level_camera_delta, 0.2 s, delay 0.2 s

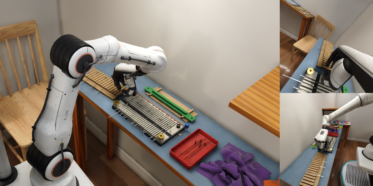R -9 886 1112, -7 100 3, -63 -7 77, 2, tips 24 49 154, 26 84 157, 9 61 103, -14 58 90, -31 57 81. Base. Camera 936, 5 62 78, 100 -8 0

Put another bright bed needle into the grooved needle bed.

R459512593504495499501t500500500i500499500m500501502r500500504l501500502 B500500500
